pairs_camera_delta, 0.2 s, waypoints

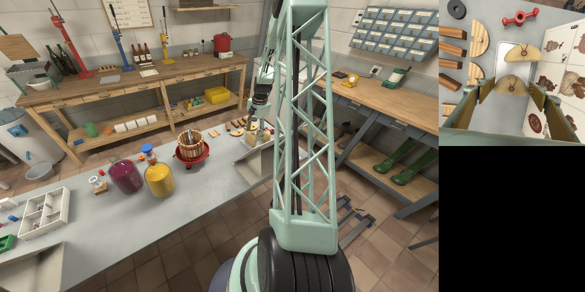R 234 -88 1116, 0 72 69, 54 58 -61, 100. Camera 1588, 0 -72 -70

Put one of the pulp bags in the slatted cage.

position x=-2 y=-17 z=-16 rotation rx=+0.0 ry=+0.4 rz=+0.3 grip=-15
